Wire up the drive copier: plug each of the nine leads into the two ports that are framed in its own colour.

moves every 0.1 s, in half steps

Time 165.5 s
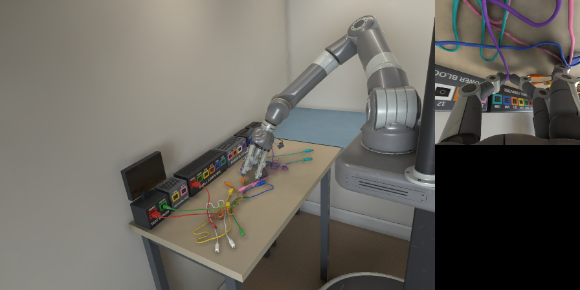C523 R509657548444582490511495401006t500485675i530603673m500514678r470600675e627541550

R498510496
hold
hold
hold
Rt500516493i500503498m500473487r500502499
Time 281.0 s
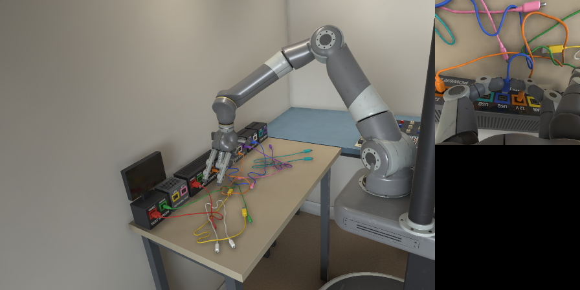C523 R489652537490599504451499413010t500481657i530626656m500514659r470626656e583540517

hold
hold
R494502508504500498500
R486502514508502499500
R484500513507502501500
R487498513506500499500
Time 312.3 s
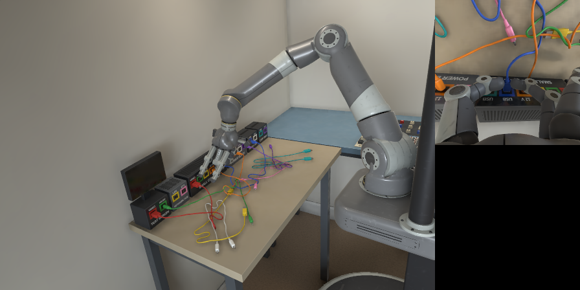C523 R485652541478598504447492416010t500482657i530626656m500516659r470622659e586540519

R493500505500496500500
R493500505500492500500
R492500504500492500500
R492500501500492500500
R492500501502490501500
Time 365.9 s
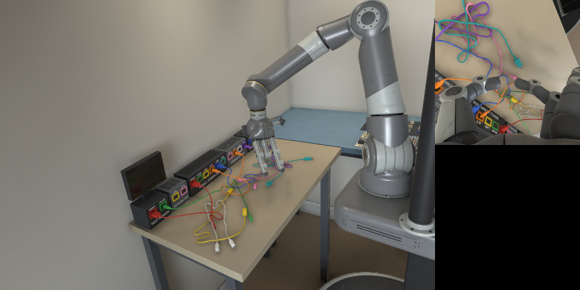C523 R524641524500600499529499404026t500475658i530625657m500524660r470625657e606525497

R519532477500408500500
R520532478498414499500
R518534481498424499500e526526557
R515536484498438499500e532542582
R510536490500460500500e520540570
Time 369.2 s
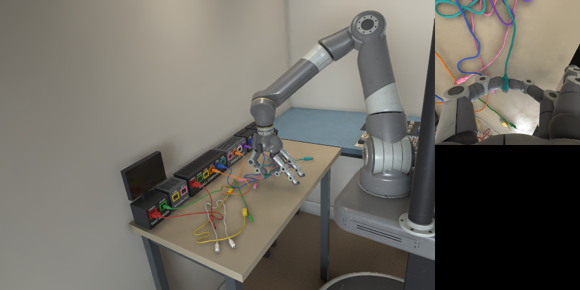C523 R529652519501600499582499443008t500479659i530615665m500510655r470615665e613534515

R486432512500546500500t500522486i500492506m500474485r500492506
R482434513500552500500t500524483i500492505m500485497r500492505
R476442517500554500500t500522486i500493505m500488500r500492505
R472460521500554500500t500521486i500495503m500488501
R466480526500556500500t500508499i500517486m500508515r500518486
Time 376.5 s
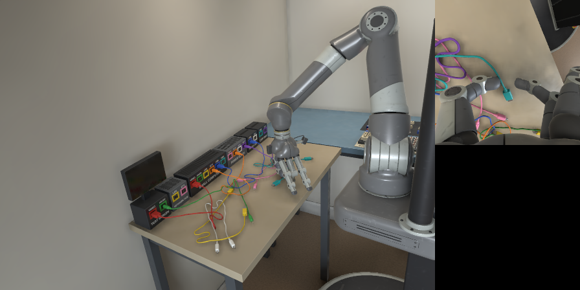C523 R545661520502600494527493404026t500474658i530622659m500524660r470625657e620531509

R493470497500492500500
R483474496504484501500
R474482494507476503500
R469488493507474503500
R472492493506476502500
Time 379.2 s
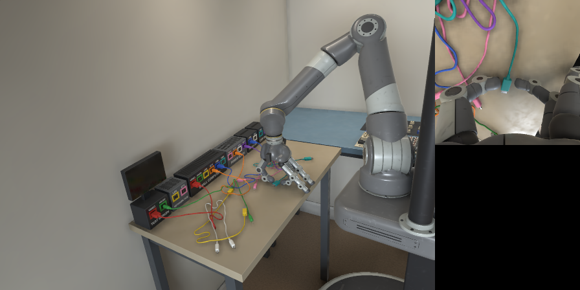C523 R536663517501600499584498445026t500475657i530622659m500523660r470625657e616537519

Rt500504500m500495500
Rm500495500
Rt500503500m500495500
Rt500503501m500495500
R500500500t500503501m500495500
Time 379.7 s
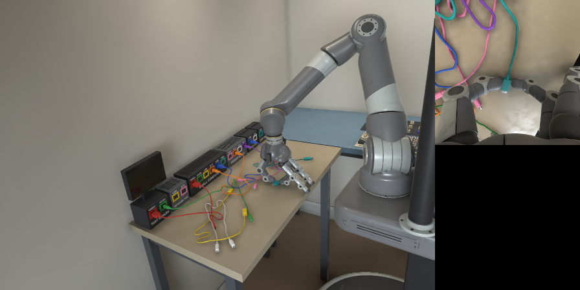C523 R536663517501600499584498445015t500479658i530621660m500517660r470625657e616537519

R500498500t500502499m500495497
R500490500t500509495i500499500m500483490r500496503
R500478500t500516489i500496503m500473481r500493506
R500470500t500518488i500494505m500472480r500493506
R500472500t500520489i500495504m500470480r500492506
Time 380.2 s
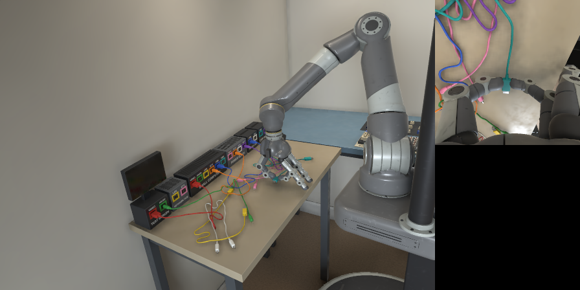C523 R536658517501600499584498445010t500481656i530613667m500514659r470618663e618536517

R500484500i500496503r500492506
Rt500519489i500496503r500492506
Rm500470479r500492505
Ri500498502r500493505
hold
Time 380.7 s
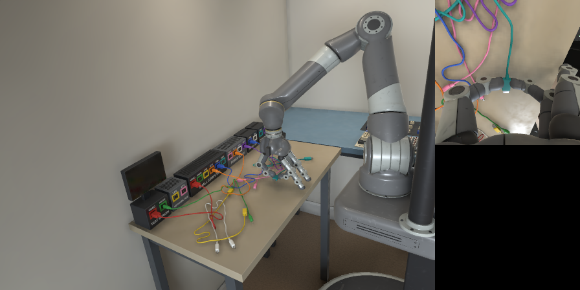C523 R536657517501600499584498445010t500481657i530608670m500514660r470607671e618535516

Rr500497502
R500498500i500497502r500501499
R497484503500510500500i500496502
R492468507500522500500r500501499
R487450510502534501500i500498501r500497501
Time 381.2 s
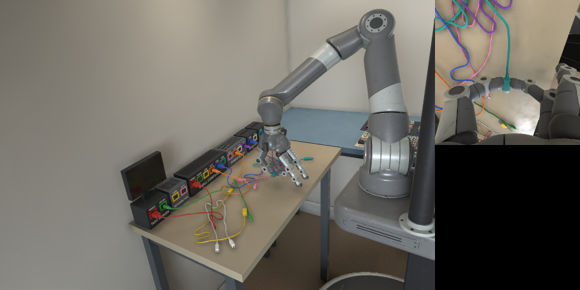C523 R535652518501600499576498436010t500481657i530604672m500514660r470606671e619534514

R482438513502544501500i500496502r500496502
R477436515500550500500r500495503
R473444517500552500500i500496502r500495503
R467462522500552500500i500497501r500496502
R460480527500552500500e463498501
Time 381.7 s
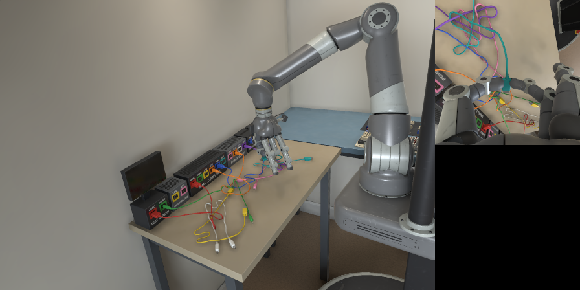C523 R527638523500600499537499407010t500481657i530599675m500514660r470599675e616528505

R450500534500556500500i500497501e456512529
R443516539500558500500i500496501r500499500e448522543
R434526544500564500500e438528545
R430528546500568500500r500498501
R434528544500564500500r500497501
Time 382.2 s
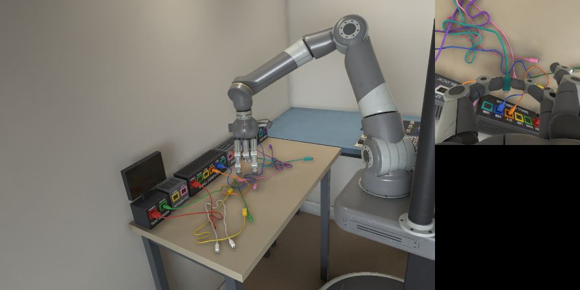C523 R510643535501600498476498403010t500481657i530594676m500514660r470597676e600535515

R441526542500556503500
R446524539502542504500
R451526535502526501500
R460522527502512501500
R472518521
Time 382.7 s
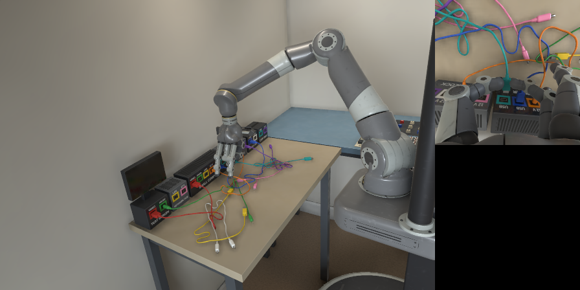C523 R496650544500600498449498414010t500481657i530594676m500514660r470594676e587544523

R486508512
R495504503
R500500500
hold
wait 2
Ri500507497r500507497
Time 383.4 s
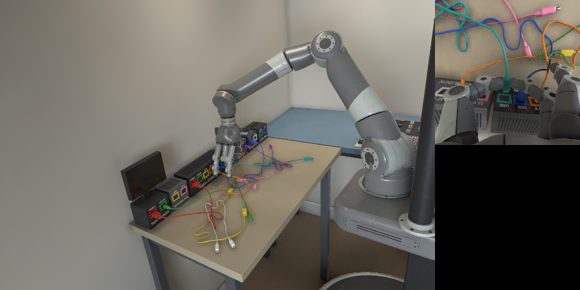C523 R495650545499600498450498414010t500481657i530594676m500514660r470594676e585545525

Ri500516491r500518490
Ri500519489r500519489
Ri500518488r500518488
Ri500513491r500516488
Ri500510493r500512490
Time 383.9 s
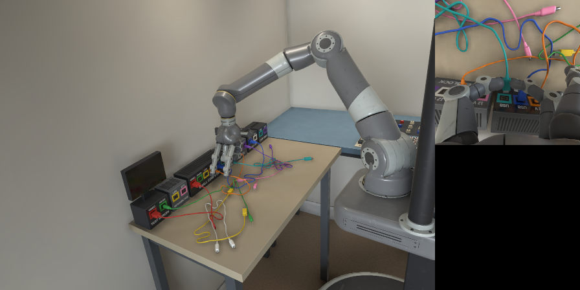C523 R495650545499600498450498414010t500481657i530617662m500514660r470619661e585545525

Ri500507495
Ri500505495
hold
hold
R495502506501498498500
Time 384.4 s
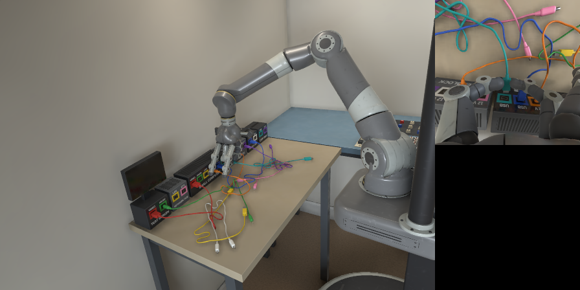C523 R495650545499600498450498414010t500481657i530625656m500514660r470626655e585545525

R488504511501494498500
R486504514501492498500
R489502514504494498500
R488502511503496500500
R489500507
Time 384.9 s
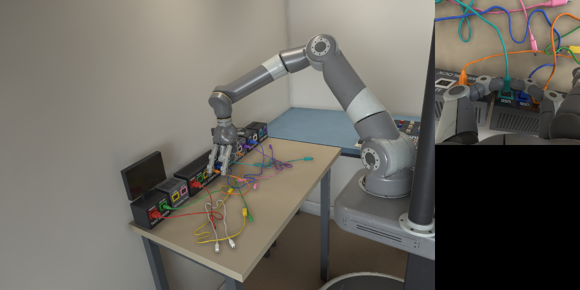C523 R492651549500600500455501411010t500481657i530625656m500514660r470626655e582548526

R493500505
R493500505
hold
hold
hold
hold
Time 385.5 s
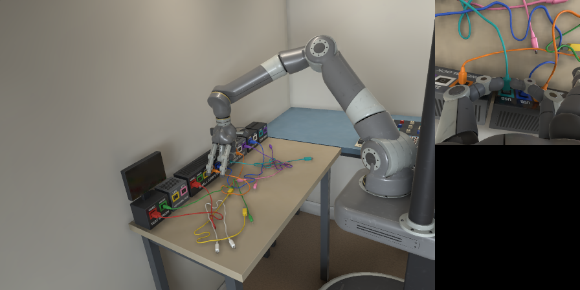C523 R491651549500600500455500411010t500481657i530625656m500514660r470626655e581548526

hold
R497500503
hold
R497498503
hold
R497498503
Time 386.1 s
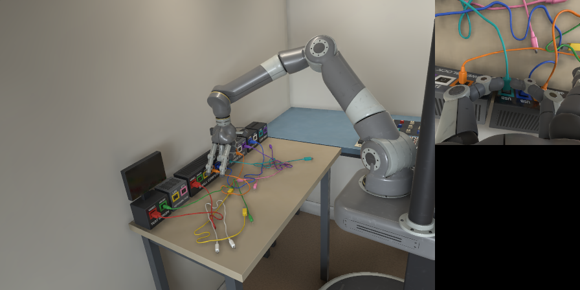C523 R491651549500600500455500411010t500481657i530625656m500515660r470626655e581548526

R497496503
R495498503
hold
hold
R495500503
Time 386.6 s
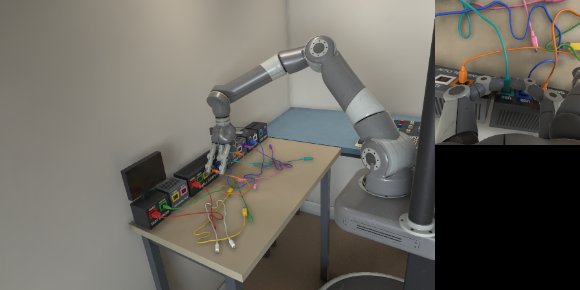C523 R491651549500600500455500411010t500481657i530625656m500514660r470626655e580548526

R496502502
R496504502
hold
hold
hold
R497504503497500500500
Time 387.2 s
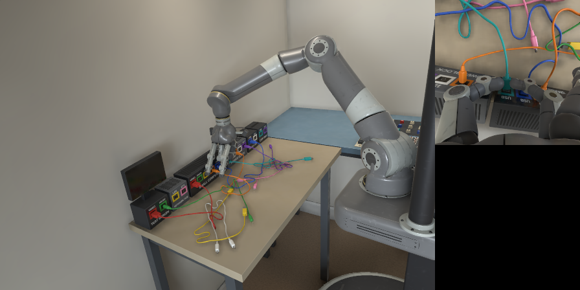C523 R491651549500600500455500411010t500481657i530625656m500514660r470626655e581548526

R497504503495502503500
R496504502493502502500
R496504502493502502500e506514518
R496506502492502504500
hold
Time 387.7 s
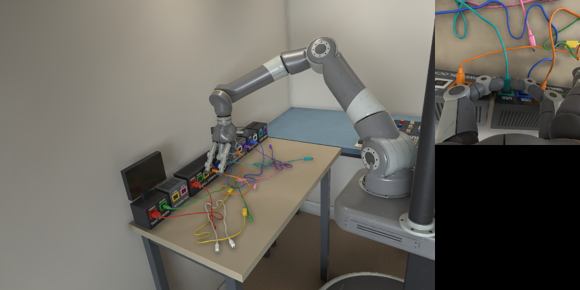C523 R490651549497600494453493412010t500481657i530625656m500514660r470626655e583550529

R496504502496500502500
hold
hold
R494504501
hold
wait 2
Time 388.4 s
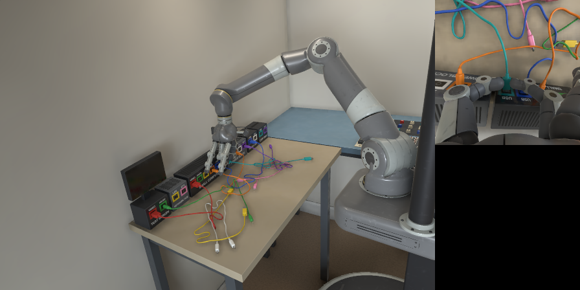C523 R490651549496600493453492412010t500481657i530625656m500514660r470626655e584551530

R494504501503500503500
R494504501503500505500
R496504502505500507500
R496502502505500507500
R496502502505500507500
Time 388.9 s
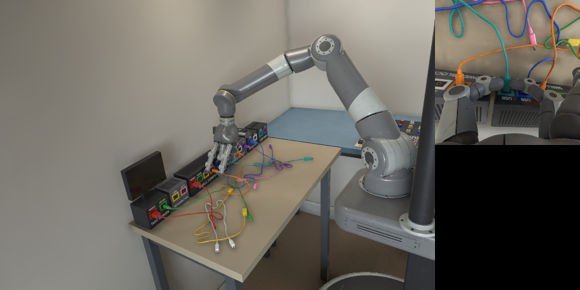C523 R490651549491600497453493412010t500481657i530625656m500514660r470626655e586549529

R496502502505500507500
R494500501
R493500502
hold
R493502502
hold
R493502505
hold
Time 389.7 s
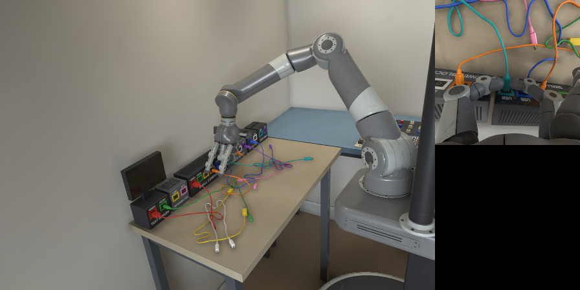C523 R490651549488599499453493412010t500481657i530625656m500514660r470626655e588548528

R493502505502500501500
hold
hold
R494502501
R496500499
hold
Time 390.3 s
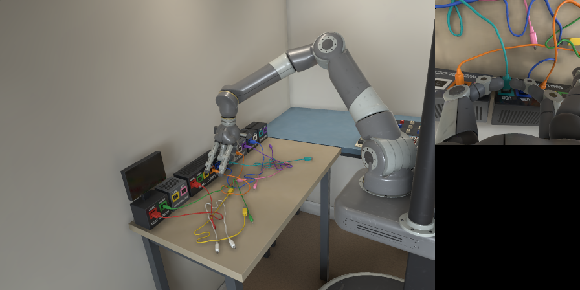C523 R490651549488599499453494412010t500481657i530625656m500514660r470626655e588547528

hold
Rt500512494i500499502m500481489
R496502499
hold
R494502498t500512493i500501499
hold
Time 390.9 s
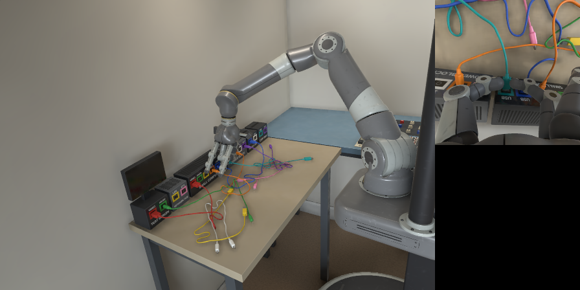C523 R490651549488599499453494412010t500481657i530625657m500514660r470626655e588547528

R494502498t500507496m500488494
R493502497
hold
hold
R493502497
hold
hold
R494502498
R493502499
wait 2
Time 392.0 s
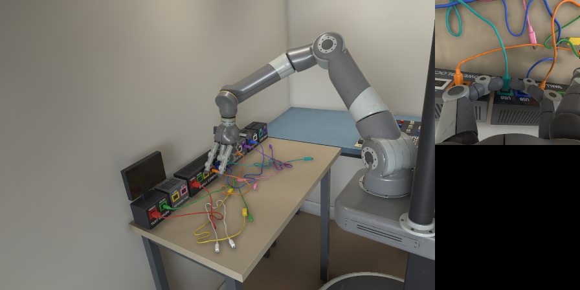C523 R490651549488599499453494412010t500480657i530626655m500513660r470626655e588547528

hold
R494500501506498499500
R496500499510498500500
R496500499
R496500502503498500500
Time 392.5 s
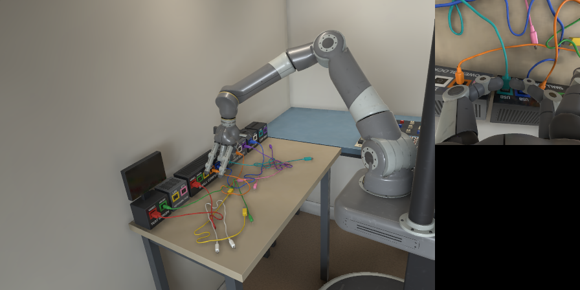C523 R490651549488599503454497411010t500480657i530626655m500513660r470626655e588546526

Rt500505498m500493497
R493500502
hold
hold
R499502502
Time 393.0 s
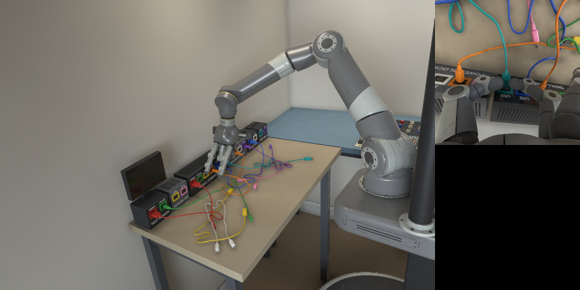C523 R489651549488599504454498411010t500480658i530626655m500513660r470626655e587546526

hold
R497502500
hold
hold
R498502499
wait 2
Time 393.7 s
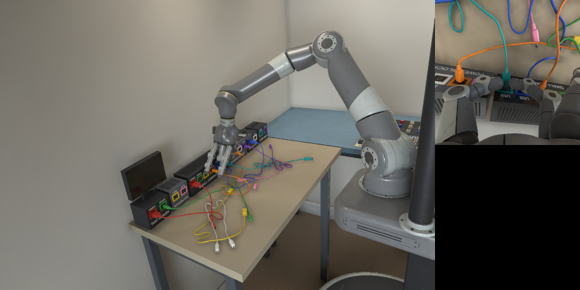C523 R489651549488599504454498411009t500480658i530626655m500513660r470626655e587546526

Rm500495498
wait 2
R505500494t500506498i500496504m500493497r500496504
R514498488t500511495i500493506m500485491r500493506
R520496485t500515492i500493506m500478486r500493506
R524494483500498500500i500493506r500492506
R534492474498490499500t500516491i500492506m500477486r500492506
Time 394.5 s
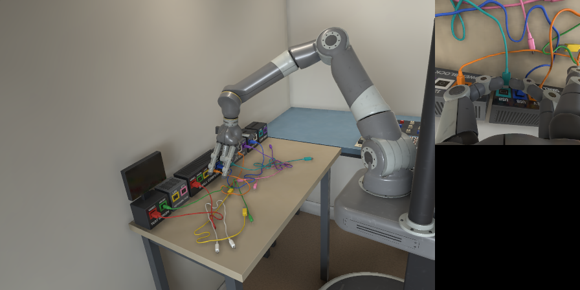C523 R493650546487599504455498411009t500480659i530619662m500513660r470618662e590543524

R543486465500482497500i500492506r500492506
R551482459498478496500i500492506r500492505
R556484456495474496500i500492505r500492505
R559490455495470496500t500517489i500493504r500492505e549482483
R558496457498466496500m500479487r500492505
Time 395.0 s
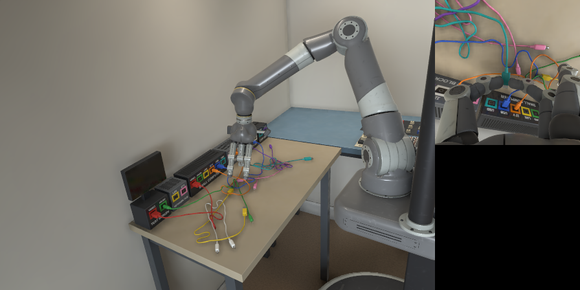C523 R508647535489599500476497403008t500480660i530606671m500512660r470606670e602536517

R555508460498464496500i500495503r500492504
R553516463498460496500i500494503r500492504
R552522467498458499500
R551526469498458499500
R551526469500458497500t500517488i500496502r500498501
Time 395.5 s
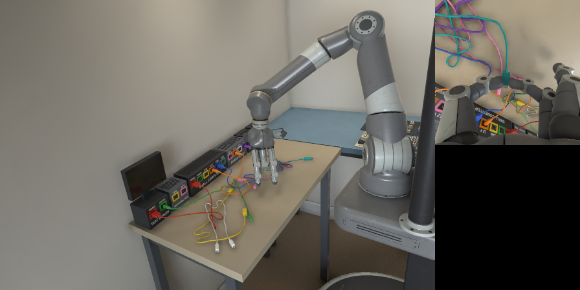C523 R523651525492600496515497401008t500480660i530599675m500512660r470596676e613534515

R551526469500458497500
R547526471500460500500
R541524474500466500500
R527526483500476497500
R512528489500488497500
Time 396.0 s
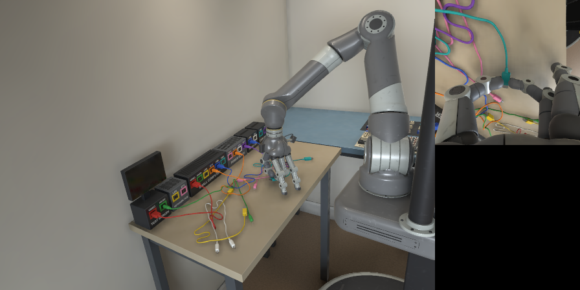C523 R534658517495600494548498412008t500480660i530596676m500512660r470595676e620535516

R504526495500496500500
R501522498
R501522498t500516489i500498501m500478486
hold
hold
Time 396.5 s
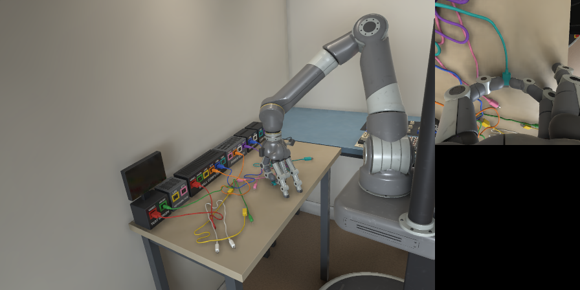C523 R534661517498600492550494413009t500481658i530598675m500513661r470595676e617537519

hold
Rt500508496i500499501m500487493
Rt500500501i500500501m500499500
Rt500498500i500499500m500501500
Rt500497500i500499500m500503500
Rt500496500i500499500m500505501
Rt500492500i500505498m500510500r500506497
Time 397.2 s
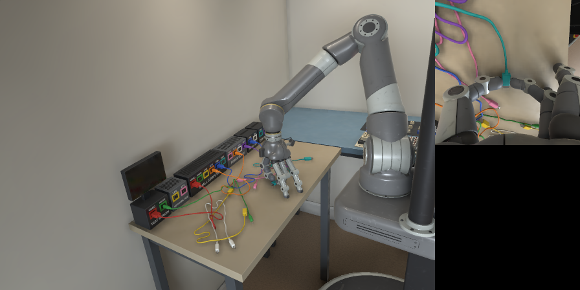C523 R534662517498600491550493413014t500478658i530599674m500516661r470595676e617537520

Rt500494499i500514493r500514493
R503506500t500497500i500514491m500505499r500524485
R502494501506500505500i500514490
R503484503506496502500t500501500i500513489r500517486
R509486508506488499500i500514487r500508493
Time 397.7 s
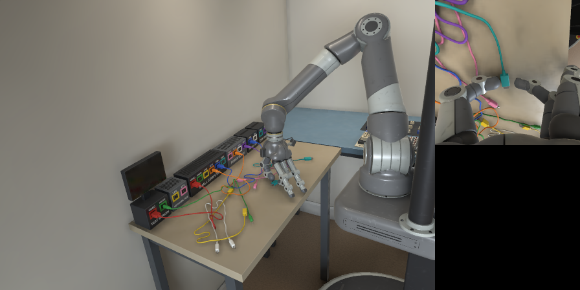C523 R535661517496600494551496414027t500473658i530619662m500523661r470620661e619536518

R514490508507482495500i500506495
R514492508507480495500i500503497
R512494507507482495500i500502498
R509496505503490497500i500501499
hold
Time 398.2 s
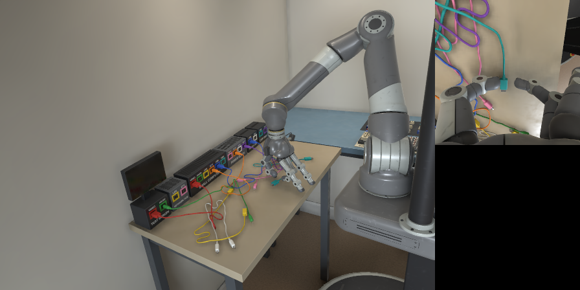C523 R539659519501600498564498423026t500474658i530625657m500523661r470624657e620535515

hold
hold
hold
R493502499500488500500
R487506497500478500500
R486510499500476500500
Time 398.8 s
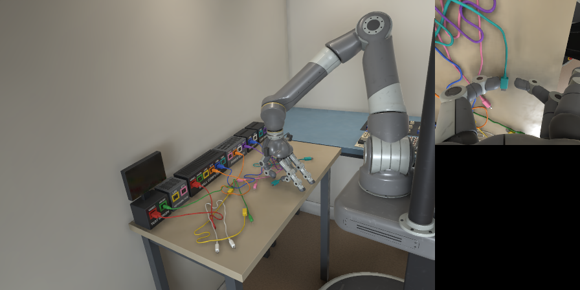C523 R537660519501600498570498429026t500474658i530625657m500523661r470624657e618536517

R488514498500476500500
R493520499500486500500
R496520499
R501512498
hold
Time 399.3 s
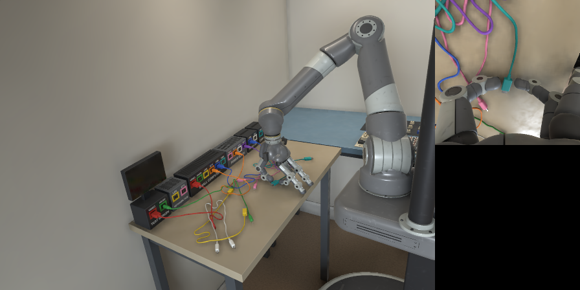C523 R535663519501600498578498437025t500475657i530625657m500523660r470624657e615538521

R501504498500500500500m500501500
hold
hold
Rt500504501m500496501
hold
Rt500504501m500495501
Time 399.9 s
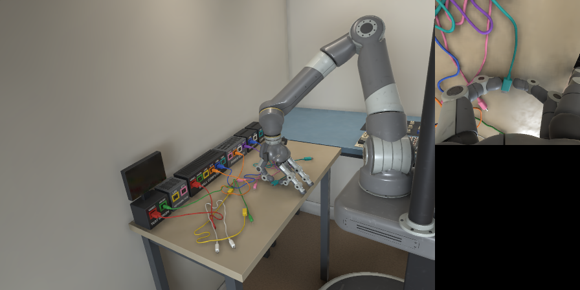C523 R535664518501600499578498437019t500478657i530625657m500520660r470624657e616538521

Rt500503500m500495500
Rt500503500m500495500
Rt500499500m500499500
Rt500501499i500497502m500495497r500498502
R502502501t500505497i500493506m500489494r500495505
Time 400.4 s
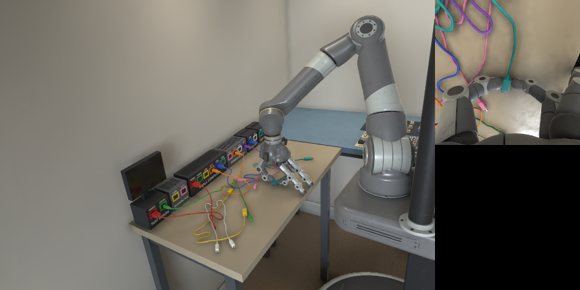C523 R535664518501600499578498437014t500479657i530623658m500516659r470623658e615538521

R502492501t500509496i500493506m500485492r500493506
R500482500i500492506r500492506
R501476498t500510496i500492506m500485493r500492506
R500476500i500492506r500492506
R500486500t500510496i500492505r500492505
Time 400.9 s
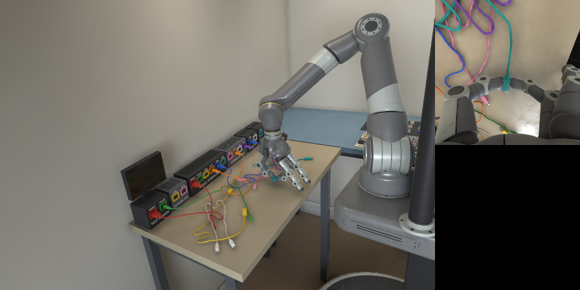C523 R535659519501600499578498437011t500480657i530611668m500515659r470611667e618536518

Rt500510495i500492505m500484492r500492505
R500500500i500492505r500492505
Ri500492505r500492505
Ri500493504r500493504
hold
